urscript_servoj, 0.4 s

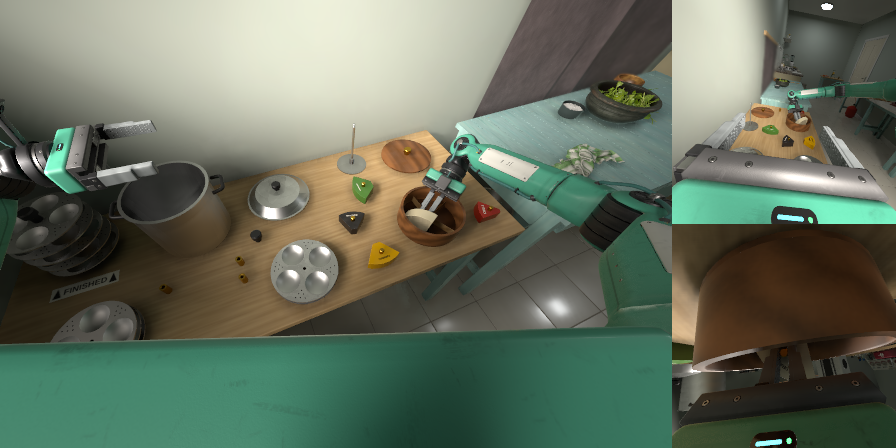R joints 65 43 -82 66 -58 97 62, 563 -279 50, -57 52 -63, -68 -74 0, 12. L joints 0 56 18 119 130 -59 127, 488 317 363, 37 -92 -7, -93 -37 -1, 110. Torso joints 620. Camera 126 -2 639, 57 -2 -82, -3 -100 0
servoj([1.1279, 0.7577, -1.4334, 1.1565, -1.0078, 1.6950, 1.0824]) # right
rq_move(228) # right
servoj([0.0025, 0.9824, 0.3144, 2.0759, 2.2678, -1.0360, 2.2248]) # left
rq_move(0) # left
set_torso([0.620])

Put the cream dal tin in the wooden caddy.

servoj([1.2179, 0.8318, -1.4390, 1.3526, -1.1111, 1.6516, 1.1857]) # right
rq_move(255) # right
servoj([0.0014, 0.9820, 0.3157, 2.0765, 2.2680, -1.0362, 2.2247]) # left
